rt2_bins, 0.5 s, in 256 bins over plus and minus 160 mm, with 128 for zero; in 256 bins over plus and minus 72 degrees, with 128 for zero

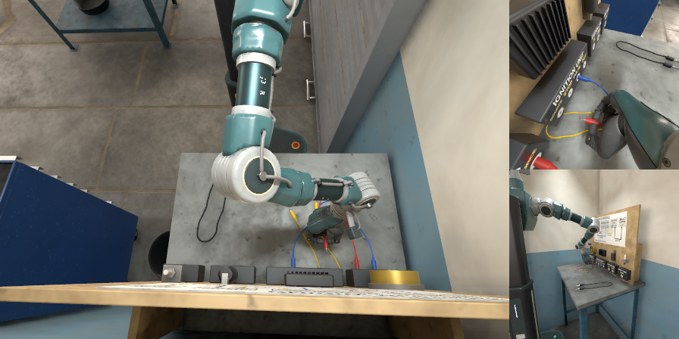R 350 -482 875, 39 -35 -85, -91 -29 -30, 1, tips 18 34 106, 19 56 108, 7 45 65, -10 42 57, -22 41 52. Base. Camera 232 -627 1705, -18 32 -93, 93 36 -5

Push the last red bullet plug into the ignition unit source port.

0 130 123 124 128 128 128 254 128 128 128 128 128 128 128 127 128 128 128 129 128 128 128 128 128 128
